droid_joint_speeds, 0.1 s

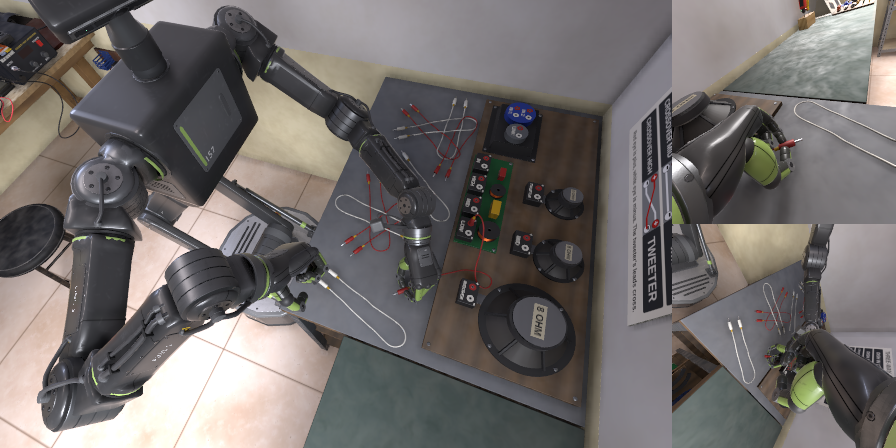R joints 66 64 -37 118 100 -87 -57, 424 -247 265, 47 -11 -87, -13 97 -19, 10, tips 17 29 106, 18 65 107, 6 44 74, -10 40 66, -21 39 60. L joints 55 2 -57 55 70 -48 -8, 571 -119 13, -15 -34 -93, -69 70 -15, 0, tips 19 -35 105, 19 -55 107, 6 -44 69, -9 -40 61, -21 -39 55. Torso joints 356. Base. Camera 567 -363 807, -24 40 -88, 93 36 -9

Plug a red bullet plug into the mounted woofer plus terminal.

[0.00, 0.00, 0.00, 0.00, 0.00, 0.00, -0.01, 0.89, 0.000, 0.000, 0.000, 0.000, 0.000, 0.000, 0.000, 0.000, 0.000, 0.000, 0.000, 0.000, 0.000, 0.000, 0.000, 0.27, 0.10, -0.11, 0.49, -0.72, 0.20, 0.23, 1.00, 0.003, 0.025, 0.018, -0.001, -0.030, 0.013, 0.000, 0.000, -0.010, 0.000, 0.000, 0.000, -0.003, -0.001, -0.013, 0.000, 0.000, 0.000, 0.00]
